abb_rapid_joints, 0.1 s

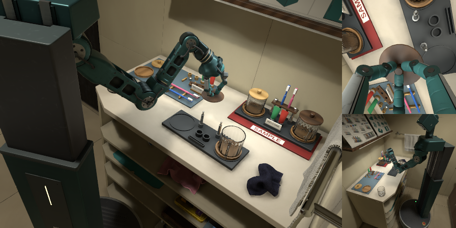R joints 50 38 107 -24 -95 -163, 371 -440 168, 5 -24 -97, -17 96 -24, 12, tips 0 -14 152, 12 7 152, -13 8 152. Torso joints 642. Base. Camera -616 -427 821, 77 12 -63, 22 -97 8
MoveAbsJ [49.8,38.0,107.4,-24.1,-94.8,-163.1], vmax, fine, tool0;
g_MoveTo 12.1;
Set_thumb [0.0,-13.8,151.8];
Set_index [11.9,6.9,151.6];
Set_middle [-13.3,7.7,151.7];
Set_torso [641.8];
Set_base [0.0,0.0,0.0];

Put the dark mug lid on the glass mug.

MoveAbsJ [56.9,38.2,106.9,-23.2,-94.3,-163.6], vmax, fine, tool0;
g_MoveTo 0.0;
Set_thumb [0.0,1.9,143.7];
Set_index [-8.1,-2.1,139.6];
Set_middle [8.6,-2.3,138.7];
